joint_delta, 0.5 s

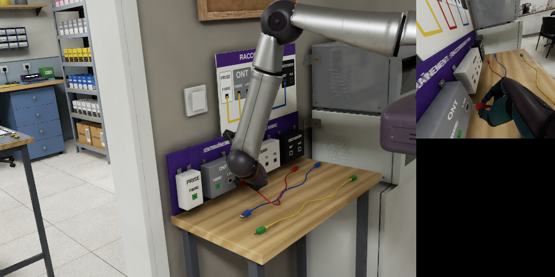R joints -21 79 4 83 90 -59 40, 611 45 61, 72 -14 -68, -21 -98 -3, 4, tips 15 32 124, 16 57 125, 6 45 63, -10 43 57, -22 42 51. Torso joints 844. Base. Camera -172 893 522, 71 -65 -26, -69 -72 -8

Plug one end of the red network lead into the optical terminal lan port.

R507511510456532480445496t500507498i501492498m500500500r500500500l501499500
